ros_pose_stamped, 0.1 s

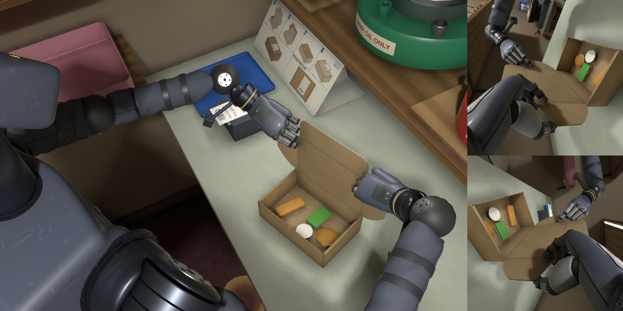R 577 -285 189, 56 14 -81, -9 99 11, 22, tips 14 21 125, 16 72 125, 6 44 74, -10 40 66, -22 39 60. L 617 -36 189, 49 -32 -81, 40 91 -11, 22, tips 15 -21 124, 16 -72 126, 6 -43 74, -10 -40 66, -21 -39 60. Base. Camera -7 -452 1064, 45 44 -78, 61 -79 -10
right_pose: {position: {x: 0.5772, y: -0.2851, z: 0.1894}, orientation: {x: -0.027, y: 0.952, z: 0.068, w: 0.298}}
right_gripper: {position: 0.0219}
right_thumb: {thumb_x: 0.0144, thumb_y: 0.0209, thumb_z: 0.1246}
right_index: {index_x: 0.0155, index_y: 0.0719, index_z: 0.1252}
right_middle: {middle_x: 0.0062, middle_y: 0.0435, middle_z: 0.0742}
right_ring: {ring_x: -0.0101, ring_y: 0.0404, ring_z: 0.0661}
right_little: {little_x: -0.0216, little_y: 0.0389, little_z: 0.0596}
left_pose: {position: {x: 0.6173, y: -0.0364, z: 0.1892}, orientation: {x: 0.178, y: 0.936, z: -0.115, w: 0.282}}
left_gripper: {position: 0.0216}
left_thumb: {thumb_x: 0.0147, thumb_y: -0.0210, thumb_z: 0.1244}
left_index: {index_x: 0.0157, index_y: -0.0720, index_z: 0.1257}
left_middle: {middle_x: 0.0062, middle_y: -0.0432, middle_z: 0.0742}
left_ring: {ring_x: -0.0099, ring_y: -0.0404, ring_z: 0.0664}
left_little: {little_x: -0.0215, little_y: -0.0391, little_z: 0.0600}
base: {forward: 0.0000, left: 0.0000, turn_left: 0.000}

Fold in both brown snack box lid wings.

right_pose: {position: {x: 0.5748, y: -0.2830, z: 0.1885}, orientation: {x: 0.050, y: 0.946, z: 0.041, w: 0.317}}
right_gripper: {position: 0.0221}
right_thumb: {thumb_x: 0.0151, thumb_y: 0.0206, thumb_z: 0.1241}
right_index: {index_x: 0.0154, index_y: 0.0722, index_z: 0.1252}
right_middle: {middle_x: 0.0061, middle_y: 0.0436, middle_z: 0.0747}
right_ring: {ring_x: -0.0101, ring_y: 0.0400, ring_z: 0.0660}
right_little: {little_x: -0.0211, little_y: 0.0386, little_z: 0.0599}
left_pose: {position: {x: 0.6137, y: -0.0387, z: 0.1890}, orientation: {x: 0.105, y: 0.943, z: -0.092, w: 0.303}}
left_gripper: {position: 0.0212}
left_thumb: {thumb_x: 0.0150, thumb_y: -0.0210, thumb_z: 0.1243}
left_index: {index_x: 0.0154, index_y: -0.0718, index_z: 0.1257}
left_middle: {middle_x: 0.0058, middle_y: -0.0435, middle_z: 0.0736}
left_ring: {ring_x: -0.0100, ring_y: -0.0406, ring_z: 0.0660}
left_little: {little_x: -0.0210, little_y: -0.0384, little_z: 0.0595}
